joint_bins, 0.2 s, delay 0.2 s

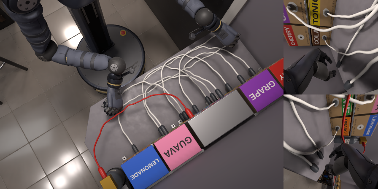R joints 1 13 -34 105 -47 -93 25, 431 -254 49, -9 -71 -70, 98 -17 5, 14, tips 15 26 124, 15 67 125, 6 43 74, -10 41 66, -21 39 59. L joints 2 16 -1 95 -22 -51 -9, 544 415 49, 15 69 -71, -98 17 -5, 14, tips 15 -26 124, 15 -68 125, 6 -43 74, -10 -41 66, -22 -39 60. Torso joints 842. Camera 637 -229 1117, -15 13 -98, 64 76 0

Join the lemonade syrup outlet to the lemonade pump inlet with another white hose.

130 127 128 121 128 132 131 37 128 128 128 128 128 128 128 128 128 128 128 128 128 128 128 129 127 128 124 126 131 130 39 128 128 128 128 128 128 128 128 128 128 128 128 128 128 128 128
